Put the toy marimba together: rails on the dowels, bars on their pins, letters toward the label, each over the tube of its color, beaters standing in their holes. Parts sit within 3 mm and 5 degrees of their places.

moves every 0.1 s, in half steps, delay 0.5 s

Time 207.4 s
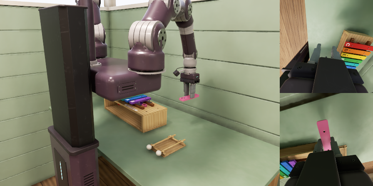C517 R563592525504600495560493420029e534482490 L414573565499600500581501559038e420450544

B459545500
B462543501
B467537501
B473530500
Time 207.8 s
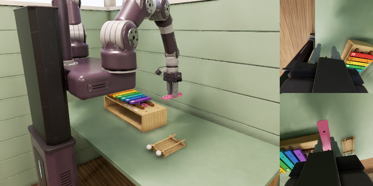C517 R538592529505600495560493420029e510482493 L388573568500600500581500559038e396450548

B481521500
B489512500
hold
hold
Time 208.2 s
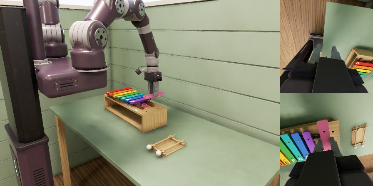C517 R513592533505600495560492420029e486482497 L363574572500600500580500559038e372450551

hold
hold
hold
hold
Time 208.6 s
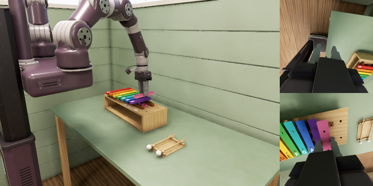C517 R505592533505600495560493420029e478482498 L355573572500600500581500559038e364449552

hold
hold
R506508497
R507516499
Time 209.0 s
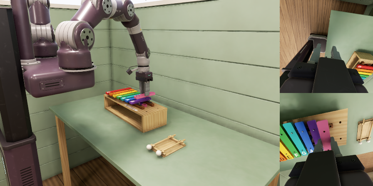C517 R506592534505600495560493420029e478482498 L356573573500600500581500559038e364450552

R504520499
R501520499
R500512497
hold
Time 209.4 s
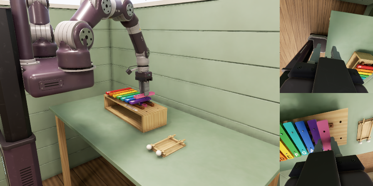C517 R506593534505600494560493420029e478483498 L356573573500600500581500559038e364450552

hold
hold
hold
R497502494
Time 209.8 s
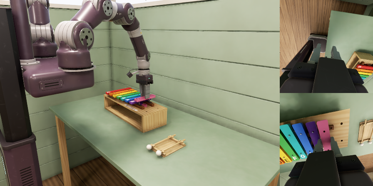C517 R507597534505600494560492420029e479486499 L356573573500600500581500559038e364450552

R493508493
R494510494
R497508494
R500508497
R500508497
R500506497
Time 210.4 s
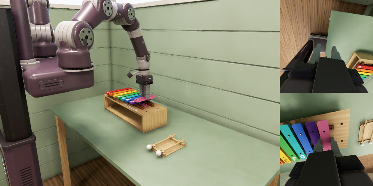C517 R506597533505600495560493420029e479486499 L356573573500600500581500559038e364450552

R502506496
R502506496
R500508497
R500506497
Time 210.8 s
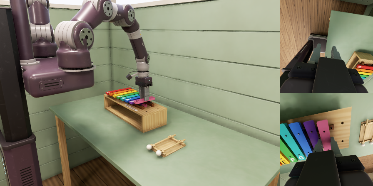C517 R506600533505600494560493420029e479488499 L356573573500600500581500559038e364450552

R499504499
hold
hold
R499500499501502499510
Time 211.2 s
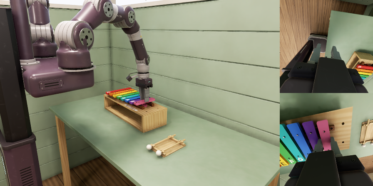C517 R506601533505600495560493420029e479490500 L356573573500600500581500559038e364450552

R499500499500502500503
R500498497
R500488497
R500476494503502500500
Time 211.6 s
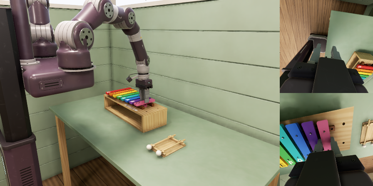C517 R506602533505600494560492420029e479490500 L356573573500600500581500559038e364450552

R500470483506516500500
R501472469511534500500
R502484456516552502500
R503498448516562502494
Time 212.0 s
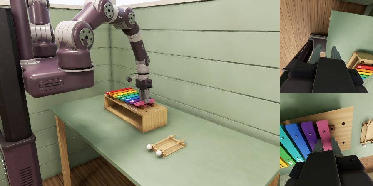C517 R506602533505600494559492420032e479490500 L356573573500600500581500559038e364450552

R503506442514566500500
R504510441513568499500
R504512441513568499500
R504512441514566497500
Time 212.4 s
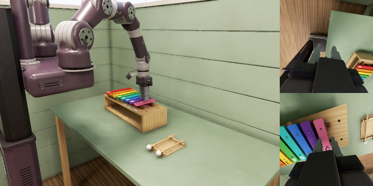C517 R506597527504600501539499408032e480482495 L356573573500600500581500559038e364450552

R506510442514566497500
R506512442517566498500
R504512441517566498500e522498482 Le501500499
R506512439518566499500e526502481
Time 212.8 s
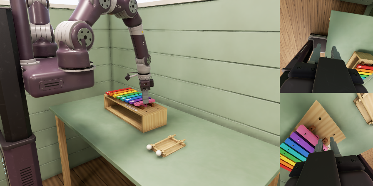C517 R507599517507599508496508400026e483479488 L356573573500600500581500559038e364450552

R507512441520566500500e522510474
R507512441521566502500e519512468
R504512441524564502500e523514464
R504512441527564505500e526520461
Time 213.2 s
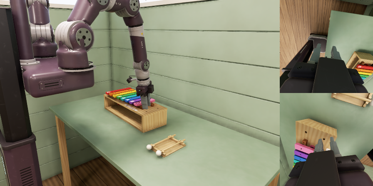C517 R507601505514598514449520416026e486478483 L356573573500600500581500559038e364450552

R504512444528562506500e529522455
R504512444530562508500e531526451
R506512442532562508500e534530443
R504510441534560506500
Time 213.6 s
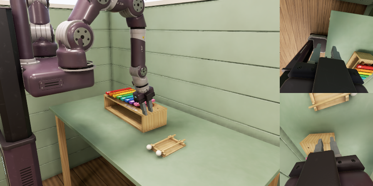C517 R509604493522595521416529454026e491480476 L356573573500600500581500559038e364450552

R506512442534560506500
R506512442537560506500
R506512442538558505500
R507516444537554504500
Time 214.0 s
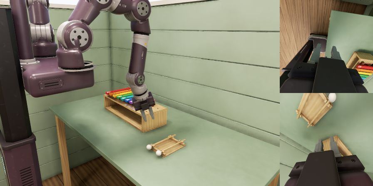C517 R509607481528591529404528504026e498486465 L356573573500600500581500559038e364450552

R507532455530544502500
R508546470521532502500
R511540492511518500500
R514528506
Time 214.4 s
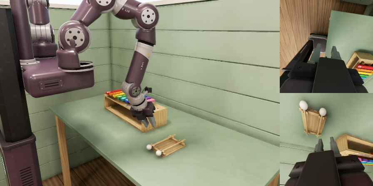C517 R510609469539584538416515552026e504495448 L356573573500600500581500559038e364450552

R510514507
R503504503
hold
hold
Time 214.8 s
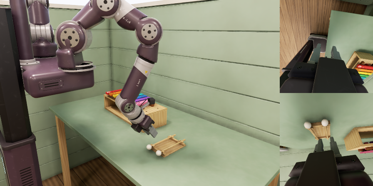C517 R513618461549577542436500577026e505508437 L356573572500600500580500559038e364450552

R505510509
R511524520
R516534526
R522538526499500501500
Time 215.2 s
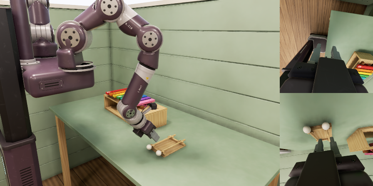C517 R514620462549577541436500577026e506509439 L356573573500600500581500559038e364450552

R521534522
R517526515
R510512507
hold
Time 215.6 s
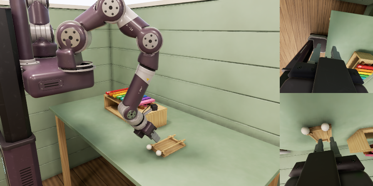C517 R516623465549577541436500577026e506514444 L356573572500600500581500559038e364450552

R499500499
R499500499500500500474
hold
hold
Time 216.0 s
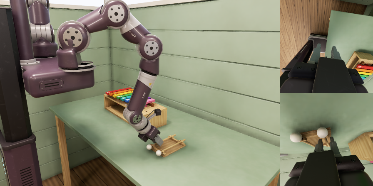C517 R520631470549577541436500577026e506518449 L356573573500600500581500559038e364450552

hold
hold
hold
R499486499
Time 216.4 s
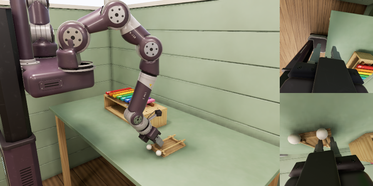C517 R520631470549577540436500577006e506518449 L356573573500600500581500559038e364450552

R499470499499498499500
R500448497493488493500
R501428499483476485500
R500406500474464478500
R500394503468454472500
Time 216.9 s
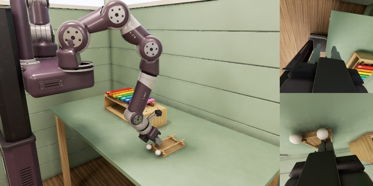C517 R520630470549577540436500577006e506517449 L356573573500600500581500559038e364450552

R501400513467446468500
R502414523464442465500
R505434534464440465500
R505450543465440467500
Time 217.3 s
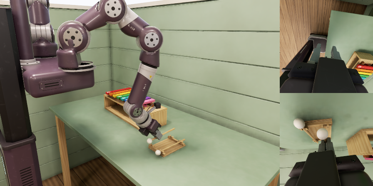C517 R520615469550577539425516565006e505502449 L356573573500600500580500559038e364450552

R505462548467440468500
R505472551467440468500
R504476554467440468500
R503478555468440467500
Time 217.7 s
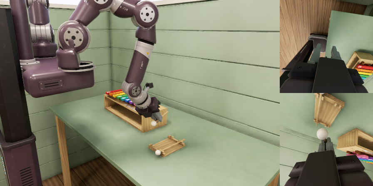C517 R520596474552575541415548522006e499484453 L356573573500600500581500559038e364450552

R503476555470442465500
R504476554468442464500
R503478552468442464500
R503478552468444461500
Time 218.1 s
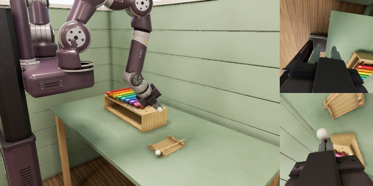C517 R521590485551573545431566471006e494478460 L356573573500600500581500559038e364450552

R503478552470444460500
R503478552470444460500
R506476552470446460500
R505478551470446457500
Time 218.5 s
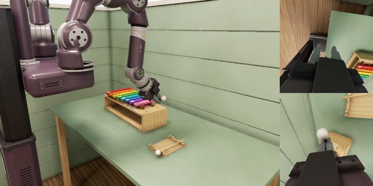C517 R522585497550571550471568432006e490475466 L356573573500600500581500559038e364450552

R503476552470446454500
R503478552470448454500
R505478551470450457500
R503482547471454458500
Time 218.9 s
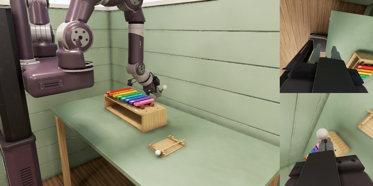C517 R523581509549568554522551417006e486473471 L356573573500600500581500559038e364450552

R502500531481468471500
R501518516489482486500
R500516503
R499504499499498499500
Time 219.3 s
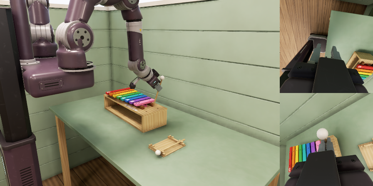C517 R524577519549565558562522424006e483472475 L356573573500600500581500559038e364450552

hold
hold
R499506499
R496512498
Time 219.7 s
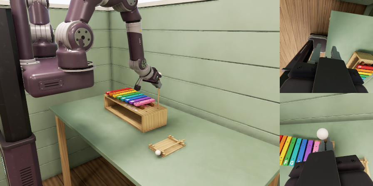C517 R525578525548564560578500438006e483475478 L356573573500600500581500559038e364450552

R496514498
R499514499
R499514499
R500512497
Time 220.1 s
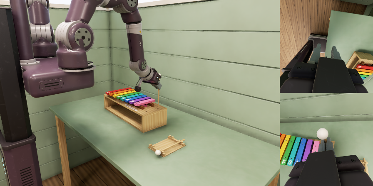C517 R524578525548564560578499438006e483475478 L356573573500600500581500559038e364450552

R500506497
hold
hold
R500514497
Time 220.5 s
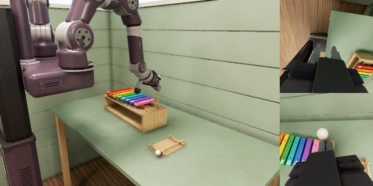C517 R524582526548564560578500438006e483478479 L356573573500600500581500559038e364450552

R500532497
R500546497
R500556497
R500558497
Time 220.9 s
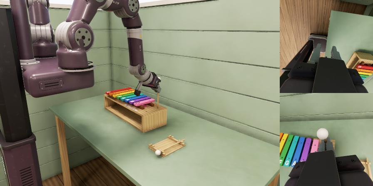C517 R524583526548564560578499438006e484479479 L356573573500600500581500559038e364450552

R500556497
R499542496
R499526496
R500512497
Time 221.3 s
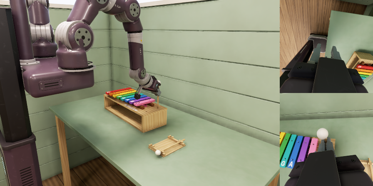C517 R524591526548564560578500438006e486488482 L356573573500600500581500559038e364450552

hold
hold
R500498497500500500515
hold
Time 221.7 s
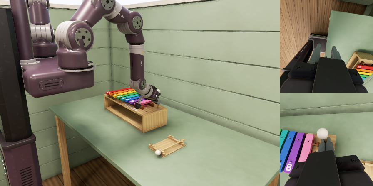C517 R524602526548564560578500438006e487497483 L356573573500600500581500559038e364450552

hold
hold
R499498496
R493490490
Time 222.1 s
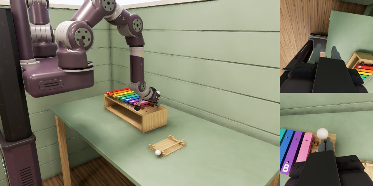C517 R524603526548564560578500438009e488498483 L356573573500600500581500559038e364450552

R488482481
R479472470
R474468461504504504500
R481480451514520517500
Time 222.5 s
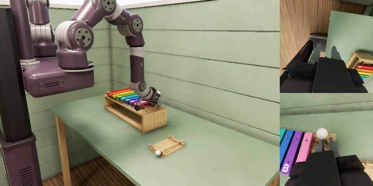C517 R524603526548564560578500438021e488498483 L356573573500600500581500559038e364450552

R491500445525538532500
R497512442532546539500
R501514443534548542500
R501516443534550542500
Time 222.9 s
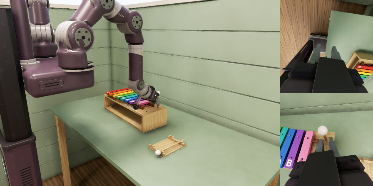C517 R520598520548564560578501437021e486492481 L356573573500600500581500559038e364450552

R500518442534550542504
R500516442535548539500
R501516443535548539500
R503516445535550539500
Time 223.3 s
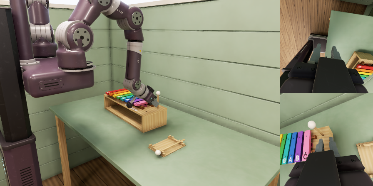C517 R518599510549564559555529422021e490493475 L356573573500600500581500559038e364450552

R501516443535550539500
R500516445536550538500
R500516445536550538500
R501516443536550538500
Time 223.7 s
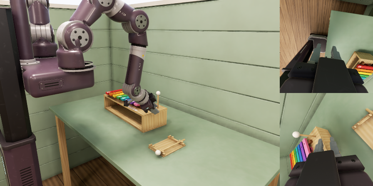C517 R519603496551565556504563423025e495496467 L356573573500600500581500559038e364450552

R500516442536550538500
R500516445536550538500
R500516445537550536500
R501516443537550536500
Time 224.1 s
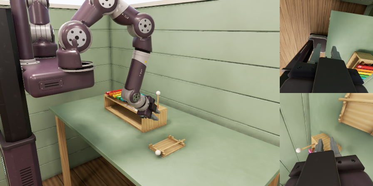C517 R519606486552566554464575445025e500500457 L356573573500600500581500559038e364450552

R501516443536550535500
R500516445536550535500
R500516445537550536500
R500516445539552535500
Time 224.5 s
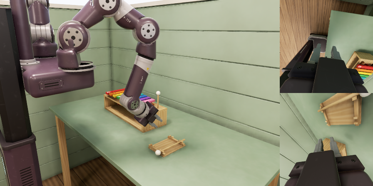C517 R519610473554566552426567491025e504505444 L356573573500600500581500559038e364450552

R500516445537550533500
R503518448536548532500
R507520455533546529500
R512522478522530520500
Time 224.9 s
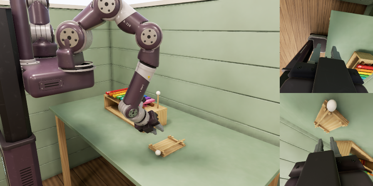C517 R519613463555567551416545532025e506508429 L356573573500600500581500559038e364450552

R516522499510514510500
R511514506
R504504504500502500500
hold
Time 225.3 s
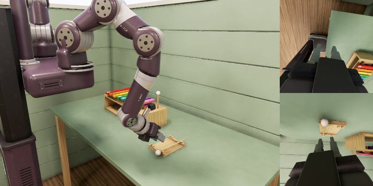C517 R520618450557567548431506572025e505513416 L356573572500600500581500559038e364450552

hold
R505510509
R514522520499502499500
R521530527
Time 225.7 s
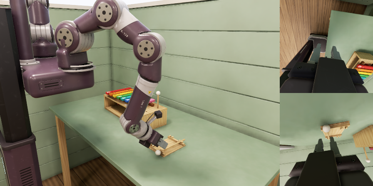C517 R522621450557567548436500577025e505515417 L356573573500600500581500559038e364450552

R525532529501502499500
R524528525
R519522517
R510512507
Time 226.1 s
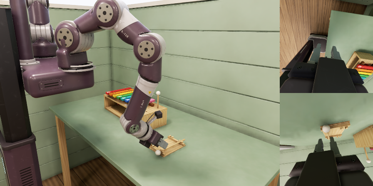C517 R523623452557567547436500577025e506518421 L356573572500600500581500559038e364450552

hold
hold
R500498500500500500474
R500498500
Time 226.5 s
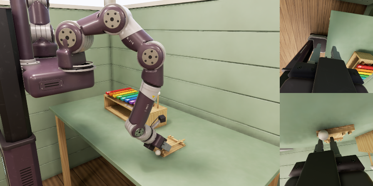C517 R528629457558566547437500578025e508524429 L356573573500600500581500559038e364450552

hold
hold
hold
hold
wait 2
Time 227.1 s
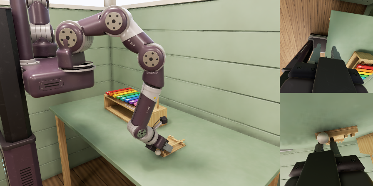C517 R529630458558566547437500578025e508524429 L356573573500600500581500559038e364450552

hold
R499486499
R499470499497500500500
R500450500492492494500
